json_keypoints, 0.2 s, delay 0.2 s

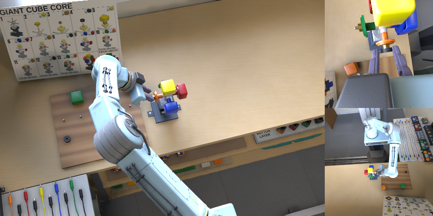R 622 57 163, -20 -67 -71, -97 2 26, 29. Base. Camera 82 234 1336, 36 -16 -92, -28 -96 6
{"arm": {"points": [646.3, 137.0, 248.8, 645.5, 56.3, 156.8, 598.4, 57.1, 169.4]}, "base": [0.0, 0.0, 0.000]}

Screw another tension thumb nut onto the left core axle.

{"arm": {"points": [636.2, 136.8, 216.0, 635.2, 56.0, 124.1, 588.3, 56.9, 136.6]}}
